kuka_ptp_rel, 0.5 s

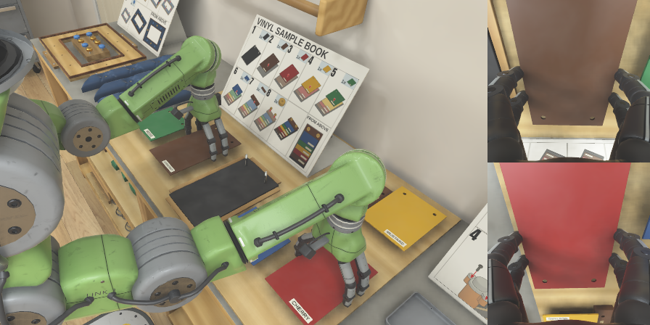R joints 12 -13 74 45 129 136 27, 502 -290 816, 0 0 -100, 0 100 0, 114, tips 18 -66 148, 18 64 148, -18 64 148, -18 -65 148. L joints -1 -4 55 63 61 -149 -28, 518 190 817, 0 0 -100, -1 100 0, 113, tips 18 65 148, 18 -64 148, -18 -64 148, -18 65 148. Torso joints 643. Base. Camera 120 -510 1447, 45 60 -66, 81 -59 2

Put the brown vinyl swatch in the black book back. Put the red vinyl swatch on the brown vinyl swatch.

R: GRIP(99.0)
R: SET_thumb({thumb_x 0.0, thumb_y -1.0, thumb_z -0.3})
R: SET_index({index_x 0.0, index_y 2.3, index_z 0.1})
R: SET_middle({middle_x 0.0, middle_y 1.9, middle_z 0.4})
R: SET_ring({ring_x 0.0, ring_y -2.0, ring_z -0.1})
L: PTP_REL {A1 -8.22, A2 -7.02, A3 14.14, A4 -5.09, A5 4.56, A6 -5.40, A7 12.80}
L: GRIP(98.9)
L: SET_thumb({thumb_x 0.0, thumb_y 3.5, thumb_z 0.2})
L: SET_index({index_x 0.0, index_y -5.4, index_z 1.3})
L: SET_middle({middle_x 0.0, middle_y -5.4, middle_z 1.3})
L: SET_ring({ring_x 0.0, ring_y 5.7, ring_z 0.6})
